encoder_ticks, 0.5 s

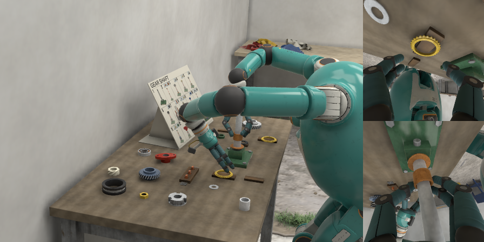R joints 105 61 -80 119 -71 51 71, 382 7 115, -18 54 -82, -98 -9 15, 29, tips 0 -25 145, 12 25 147, -12 19 146. L joints 107 65 -97 98 -51 81 -18, 389 180 55, -56 -19 -80, 45 -89 -11, 79, tips 0 49 145, 12 -47 147, -12 -48 147. Torso joints 411. Camera 60 1807 766, 28 -91 -32, -95 -30 3
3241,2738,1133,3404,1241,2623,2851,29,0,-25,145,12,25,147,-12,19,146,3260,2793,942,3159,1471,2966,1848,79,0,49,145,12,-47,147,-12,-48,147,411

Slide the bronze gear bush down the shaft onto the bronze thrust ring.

3224,2727,1099,3396,1212,2590,2841,15,0,-20,144,12,17,145,-12,19,145,3262,2795,942,3161,1471,2967,1849,79,0,49,145,12,-48,147,-12,-47,147,410
